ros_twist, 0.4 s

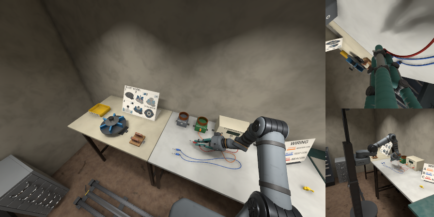R 574 130 81, 17 76 -62, -4 -63 -78, 16. Base. Camera 20 200 840, 71 29 -64, 37 -93 0

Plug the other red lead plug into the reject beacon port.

twist: {linear: {x: 0.050, y: -0.234, z: 0.002}, angular: {x: -0.10, y: -0.12, z: -0.57}}
gripper: {position: 0.000}
cmd_vel: {linear: {x: 0.000, y: 0.000}, angular: {z: 0.000}}
